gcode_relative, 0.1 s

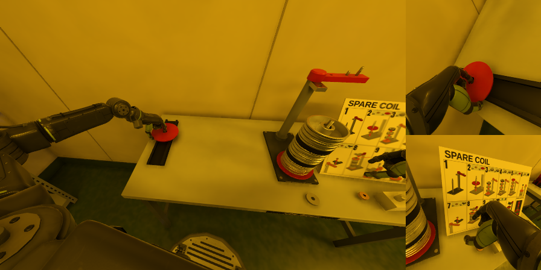R 477 -422 135, 27 31 -91, 88 -47 10, 29, tips 15 16 124, 15 77 126, 6 43 74, -10 41 66, -22 40 59. L 486 378 36, -1 1 -100, -86 50 1, 32, tips 15 -14 124, 16 -79 126, 7 -45 63, -10 -42 56, -22 -42 51. Base. Head 17 45. Camera 98 24 513, 67 21 -71, 30 -95 0

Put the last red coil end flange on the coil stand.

T1 G91 G1 X0.0 Y0.0 Z0.0 A0.0 B0.0 C0.0 S28.7
T2 G91 G1 X-8.8 Y-5.7 Z-0.4 A0.2 B0.0 C6.6 S16.9
